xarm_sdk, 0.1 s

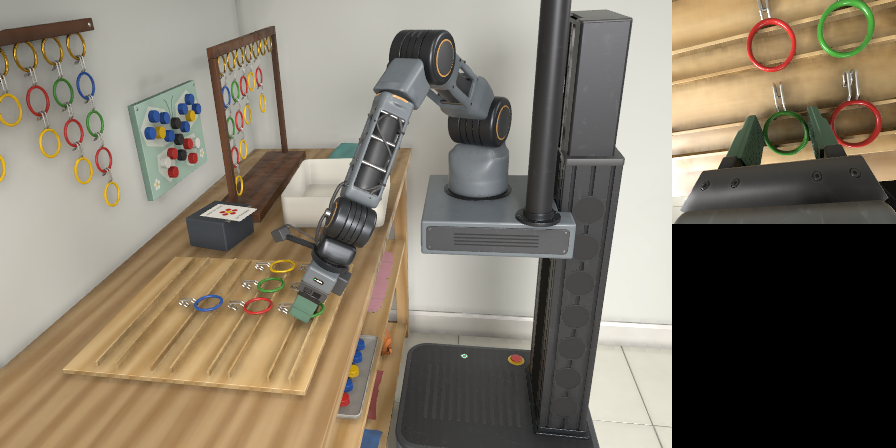R 369 458 34, 49 0 -87, 0 -100 0, 54. Base. Camera 93 1307 580, 22 -89 -40, -98 -21 -7
arm.set_servo_cartesian([369.3, 458.0, 34.2, -179.8, -29.5, -0.2])
arm.set_gripper_position(493)
base.move(0.0, 0.0, 0.0)

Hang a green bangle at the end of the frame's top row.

arm.set_servo_cartesian([369.8, 457.4, 52.4, -179.8, -29.5, -0.2])
arm.set_gripper_position(454)
